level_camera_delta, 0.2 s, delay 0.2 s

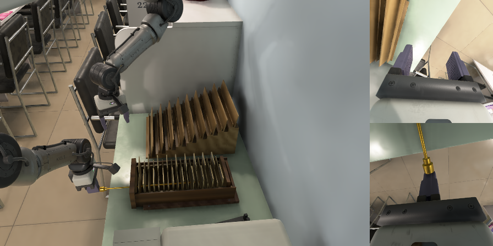R -293 756 620, 12 99 1, 10 0 -99, 0. L -237 615 806, 6 100 -5, -90 3 -44, 69. Base. Camera 780, 1 61 79, 100 -1 0

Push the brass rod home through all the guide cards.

R562499506500500499500 L502500500 B500500500
